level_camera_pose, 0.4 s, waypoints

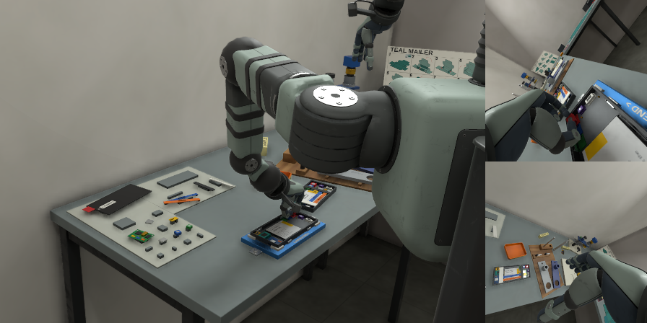R 289 216 1161, 0 100 0, -9 0 100, 81, tips 13 -10 103, 18 89 104, 3 90 105, -11 90 102. L 157 595 1123, 9 96 27, -60 27 -75, 5, tips 15 -26 91, 15 -49 92, 6 -37 56, -8 -35 49. Base. Camera 618, 2 38 92, 100 -5 0
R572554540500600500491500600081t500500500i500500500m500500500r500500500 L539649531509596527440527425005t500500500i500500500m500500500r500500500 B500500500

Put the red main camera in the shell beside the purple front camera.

L539649530509596527440527425000t501496498i501504497r500500501
